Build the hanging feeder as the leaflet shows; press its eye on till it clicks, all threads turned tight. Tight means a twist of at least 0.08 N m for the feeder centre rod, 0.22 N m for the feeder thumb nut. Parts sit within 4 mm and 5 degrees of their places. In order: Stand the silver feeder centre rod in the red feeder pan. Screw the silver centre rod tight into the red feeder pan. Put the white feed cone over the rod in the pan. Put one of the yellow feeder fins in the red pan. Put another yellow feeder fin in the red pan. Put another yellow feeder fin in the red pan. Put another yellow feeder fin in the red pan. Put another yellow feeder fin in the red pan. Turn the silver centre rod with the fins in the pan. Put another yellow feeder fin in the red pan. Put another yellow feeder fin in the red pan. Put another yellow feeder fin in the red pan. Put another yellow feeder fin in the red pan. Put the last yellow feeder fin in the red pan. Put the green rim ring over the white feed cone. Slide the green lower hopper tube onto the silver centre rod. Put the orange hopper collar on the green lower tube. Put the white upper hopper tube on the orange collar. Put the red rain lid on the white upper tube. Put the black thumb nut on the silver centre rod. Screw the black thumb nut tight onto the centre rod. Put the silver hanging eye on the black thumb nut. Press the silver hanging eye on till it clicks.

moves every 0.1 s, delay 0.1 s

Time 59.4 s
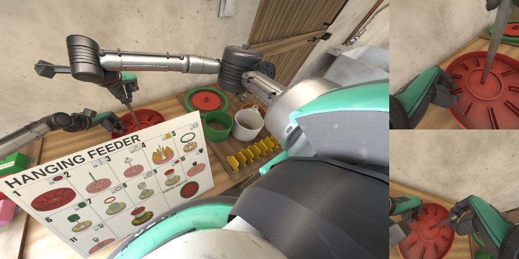C554 R447580343499600504481496598006t514536624i526562626m506553623r490543556l478542551e537545333 L424626341541591500504498400005t515468624i515439625m506457574r490460566l478461560e396556237 E469550

R502500500499461500500m500515502r500499503
R502500500499456500500i499503500m500514502r500498507l501498506e537499503
R502500500500453500500i499500500m500504501r500499504l500499503
R502500501500451501500i499499500m500499500r500500504
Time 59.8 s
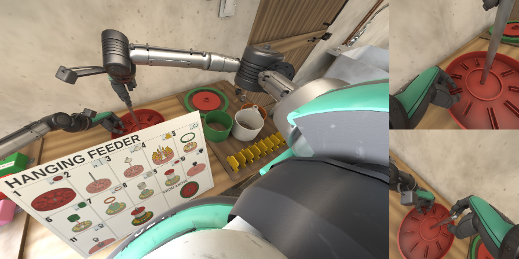C554 R447580343499600502429498570023t515529624i525567626m506568625r490541561l479540555e551545335 L424626341541591500504498400005t515468624i515439625m506457574r490460566l478461560e396556237 E469550

R502501502500451501500m500497500r500500502l500500502
R501500503500452501500i500499500r500500502
R500500502499452500500r500500502
R500501502499451500500r500500502l501500502
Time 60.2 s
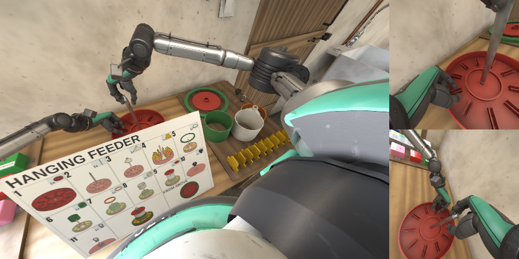C554 R447580344498600501400498504022t515529624i524566626m506566625r490541564l478539558e554546334 L424626341541591500504498400005t515468624i515439625m506457574r490460566l478461560e396556237 E469550

R499501501500451500500r500499501
R499501501500453500500r500499501
R499501500500457500500
R500500500500465500500
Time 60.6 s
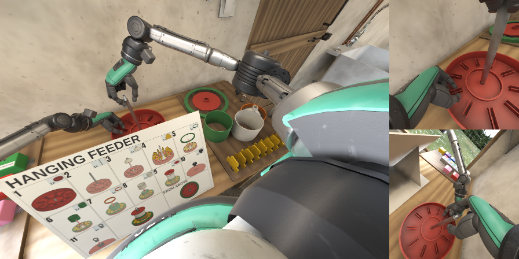C554 R447581344498600498422497437022t515529624i524565626m506566626r490540566l479539559e539548333 L424626341541591500504498400005t515468624i515439625m506457574r490460566l478461560e396556237 E469550

R500499500500475500500
R500499500500487500500
hold
hold
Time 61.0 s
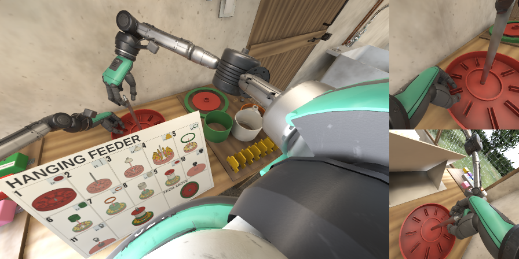C554 R447580344498600497445497416022t515529624i524565626m506566626r490540566l479539559e531546331 L424626341541591500504498400005t515468624i515439625m506457574r490460566l478461560e397556237 E469550

R501500500
Rt500502500i500496500m500497500
Rt500504500i500494500m500494500
R500500500500501500500i500494500m500499500
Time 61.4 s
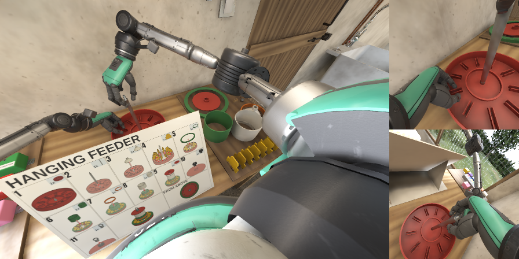C554 R447580344499600497445497416019t515529624i524563626m506565626r490540566l479539559e531546331 L424626341541591500504498400005t515468624i515439625m506457574r490460566l478461560e397556237 E469550

Rt500504500i500494499
R501500501500502500500t500504500i500494500m500501499
Rt500504500i500495500
R500500500500502500500t500504500i500495500e503497502
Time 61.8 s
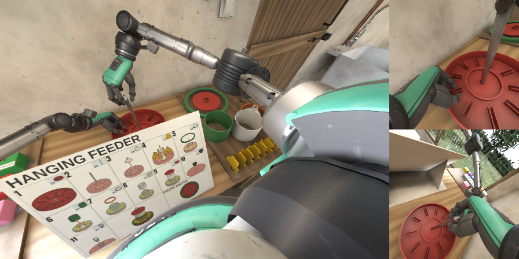C554 R447580344499600497443497418011t515534624i524556626m506565626r490540566l479539559e532546332 L424626341541591500504498400005t515468624i515439625m506457574r490460566l478461560e396556237 E469550

Rt500504500i499495500
R500499500501503500500t500504500
R500499500500511500500t500504500
R500500500500521500500t500504500
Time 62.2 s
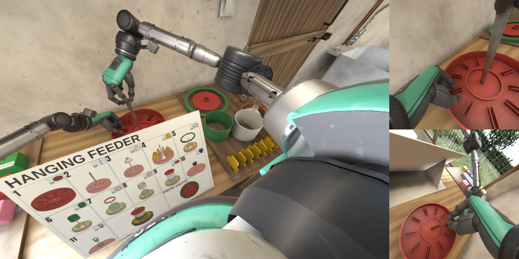C554 R447580344499600498439498421004t515539624i524552626m506565625r490540566l479539559e535546333 L424626341541591500504498400005t515468624i515439625m506457574r490460566l478461560e396555237 E469550

R499500500500533500500t500503498i499495498m500498499
R498499499500542500500t501510496i498492497m500494498r500500498l500500498
R498499499500547501500t502514494i498491497m500492497r500500497e538496503
R498499498500548501500m500492497r500500497l501500497
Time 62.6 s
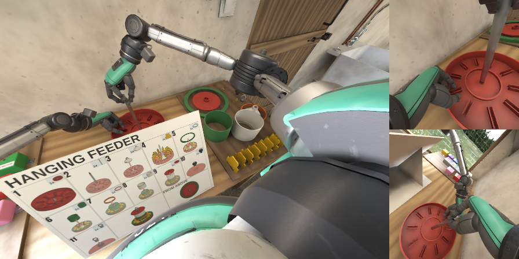C554 R447581344498600499407498462001t515540624i523548625m506564625r490540565l479539558e549547334 L424626341541591500504498400005t515468624i515438625m506457574r490460566l478461560e396556237 E469550

R498499498500548501500t502516494i498493497m499492497r500500497
R498499498499548501500t503519492i498493497m499491496r500500497l501500498e506501500
R498498498499549500500t504520492i497492497r500500497l500500498
R498498499500551500500r500500497l500500498 Li500501500
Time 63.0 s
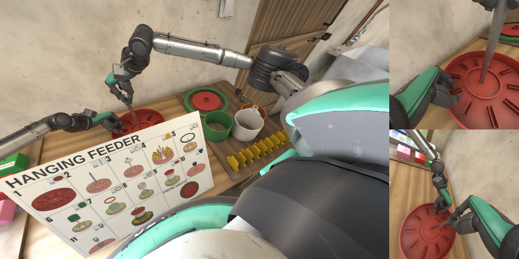C554 R446581343498600501406497533000t513541624i523545624m506563625r490540561l479539556e554546335 L424626341541591500504498400005t515468624i515438625m506457574r490460566l478461560e396556237 E469550

R498498499500553500500i497493497m500490497r500500497l500500498
R498499500500553500500l500501498
R498499500500551499500m500490496r500501498l500501498e455495495
R499499501500548499500t505519492
